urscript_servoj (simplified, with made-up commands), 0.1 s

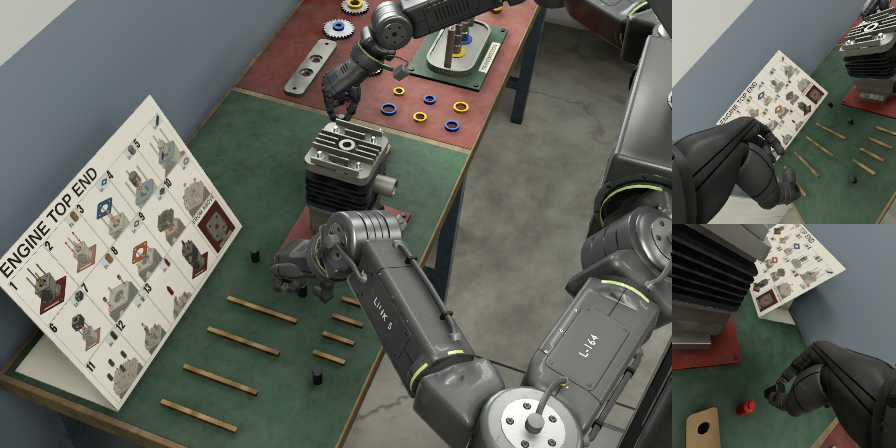R joints 86 47 -106 79 100 -34 -15, 615 -228 920, 0 0 -100, 77 64 0, 4, tips 13 27 104, 13 49 106, 6 38 53, -9 35 47, -18 35 43. L joints 121 83 -117 128 75 -59 35, 453 289 1072, 0 0 -100, -97 26 0, 11, tips 14 -23 91, 14 -56 92, 5 -36 62, -8 -34 55, -18 -33 50. Torso joints 762. Base. Camera 150 930 1954, 26 -63 -73, -92 -38 1
right: servoj([1.4924, 0.8288, -1.8559, 1.3707, 1.7453, -0.5874, -0.2566])
right: rq_move(244)
right: set_thumb([0.013, 0.027, 0.104])
right: set_index([0.013, 0.049, 0.106])
right: set_middle([0.006, 0.038, 0.053])
right: set_ring([-0.009, 0.035, 0.047])
right: set_little([-0.018, 0.035, 0.043])
left: servoj([2.1091, 1.4430, -2.0438, 2.2391, 1.3058, -1.0239, 0.6152])
left: rq_move(221)
left: set_thumb([0.014, -0.023, 0.091])
left: set_index([0.014, -0.056, 0.092])
left: set_middle([0.005, -0.036, 0.062])
left: set_ring([-0.008, -0.034, 0.055])
left: set_little([-0.018, -0.033, 0.050])
set_torso([0.762])
set_base([0.000, 0.000, 0.0000])

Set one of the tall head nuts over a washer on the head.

right: servoj([1.5036, 0.8142, -1.7499, 1.3647, 1.8920, -0.7477, -0.5325])
right: rq_move(254)
right: set_thumb([0.014, 0.038, 0.101])
right: set_index([0.015, 0.040, 0.102])
left: rq_move(222)
left: set_little([-0.017, -0.033, 0.050])
